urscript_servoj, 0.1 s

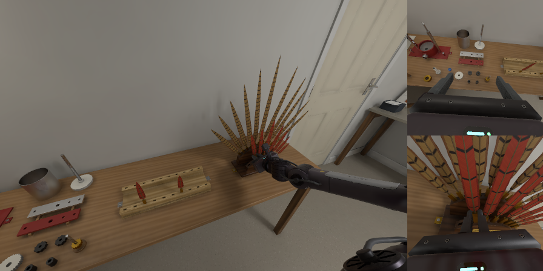R joints 17 85 -49 103 4 -27 -112, 579 -479 106, 86 -18 -48, -1 -94 34, 11. L joints 118 117 -79 138 -81 2 112, 387 418 327, 71 0 -71, 0 -100 0, 100. Torso joints 698. Base. Head -20 35. Camera 136 -30 646, 77 -28 -58, -34 -94 0
servoj([0.2994, 1.4866, -0.8548, 1.7922, 0.0701, -0.4627, -1.9505]) # right
rq_move(229) # right
servoj([2.0512, 2.0443, -1.3750, 2.4115, -1.4127, 0.0320, 1.9581]) # left
rq_move(22) # left
set_torso([0.698])
set_base([0.000, 0.000, 0.0000])
set_head([-0.3485, 0.6174])

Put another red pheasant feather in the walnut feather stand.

servoj([0.2903, 1.4668, -0.8646, 1.7654, 0.0922, -0.4485, -1.9668]) # right
rq_move(238) # right
set_base([0.000, 0.000, 0.0002])
